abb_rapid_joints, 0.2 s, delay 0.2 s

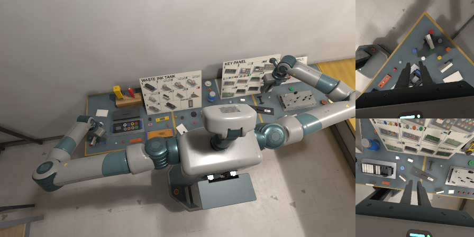R joints 112 84 -113 127 -89 88 -138, 415 -460 261, 0 0 -100, 0 -100 0, 16. L joints 67 97 -97 110 -98 61 -26, 342 623 91, 0 -1 -100, 65 76 0, 28. Torso joints 848. Base. Camera -93 177 1265, 38 -5 -92, -16 -99 -1
T_ROB_R: MoveAbsJ [112.4,84.3,-112.9,127.0,-88.5,88.2,-137.6], vmax, fine, tool0;
T_ROB_R: g_MoveTo 15.8;
T_ROB_L: MoveAbsJ [67.3,97.1,-97.3,110.0,-97.9,60.7,-26.1], vmax, fine, tool0;
T_ROB_L: g_MoveTo 28.4;
Set_torso [848.5];
Set_base [0.0,0.0,0.0];

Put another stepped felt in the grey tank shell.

T_ROB_R: MoveAbsJ [112.3,84.3,-112.9,126.9,-88.6,88.1,-137.7], vmax, fine, tool0;
T_ROB_L: MoveAbsJ [70.7,98.0,-100.5,94.3,-89.5,60.1,-28.7], vmax, fine, tool0;
Set_base [-0.1,0.0,0.0];
